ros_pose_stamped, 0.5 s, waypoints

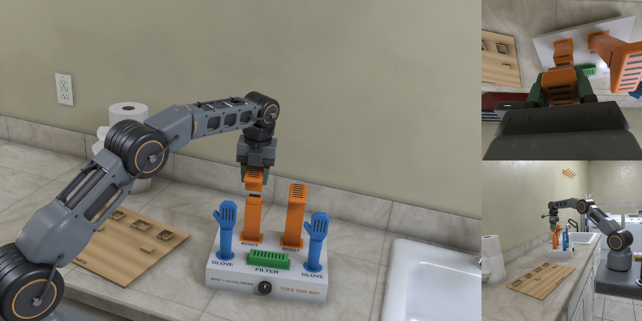R 599 -251 252, 8 2 -100, 21 -98 0, 43. Base. Camera -450 -578 809, 85 30 -42, 36 -93 6
pose: {position: {x: 0.5995, y: -0.2512, z: 0.2521}, orientation: {x: -0.993, y: -0.108, z: -0.042, w: 0.006}}
gripper: {position: 0.0433}
base: {forward: 0.0000, left: 0.0000, turn_left: 0.000}

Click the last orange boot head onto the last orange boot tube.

pose: {position: {x: 0.6016, y: -0.2549, z: 0.2437}, orientation: {x: -0.993, y: -0.111, z: -0.044, w: 0.003}}
gripper: {position: 0.0314}
base: {forward: 0.0001, left: 0.0000, turn_left: 0.000}
